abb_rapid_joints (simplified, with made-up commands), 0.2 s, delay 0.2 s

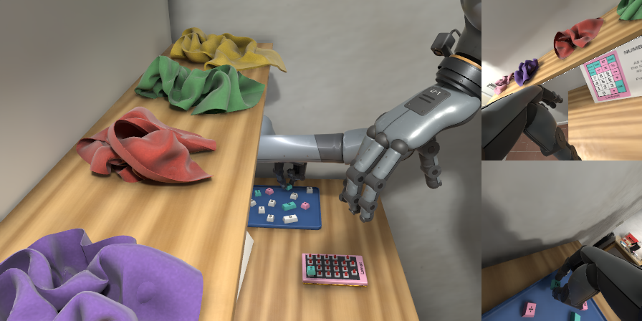R joints 27 27 37 44 -19 -110 136, 351 -635 40, -1 0 -100, -100 -5 1, 3, tips 17 32 124, 25 59 125, 6 44 72, -13 40 64. L joints 89 52 -59 109 -112 93 -107, 500 0 416, 0 0 -100, -100 0 0, 96, tips 17 13 122, 29 -106 123, 6 -107 125, -18 -107 121. Torso joints 750. Camera 825 399 715, -27 -84 -47, -95 32 -3
T_ROB_R: MoveAbsJ [26.6,27.4,37.2,44.2,-19.4,-110.1,136.4], v10, fine, tool0;
T_ROB_R: g_MoveTo 3.1;
T_ROB_R: Set_thumb [16.7,32.0,123.6];
T_ROB_R: Set_index [24.6,59.3,124.8];
T_ROB_R: Set_middle [5.6,44.0,72.3];
T_ROB_R: Set_ring [-13.2,40.3,64.1];
T_ROB_L: MoveAbsJ [88.9,52.1,-58.8,108.7,-112.1,92.6,-107.3], v10, fine, tool0;
T_ROB_L: g_MoveTo 96.0;
T_ROB_L: Set_thumb [16.8,12.6,122.0];
T_ROB_L: Set_index [29.1,-106.0,123.5];
T_ROB_L: Set_middle [5.6,-106.9,124.6];
T_ROB_L: Set_ring [-18.0,-107.0,121.0];
Set_torso [750.3];

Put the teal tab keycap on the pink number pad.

T_ROB_R: MoveAbsJ [12.7,18.9,27.2,71.1,-22.1,-109.1,115.1], v600, fine, tool0;
T_ROB_R: g_MoveTo 0.7;
T_ROB_R: Set_thumb [16.8,33.1,122.5];
T_ROB_R: Set_index [24.7,57.7,124.4];
T_ROB_R: Set_middle [5.6,44.0,72.2];
T_ROB_R: Set_ring [-13.2,40.3,64.0];
T_ROB_L: MoveAbsJ [89.0,52.1,-58.8,108.7,-112.0,92.6,-107.3], v10, fine, tool0;
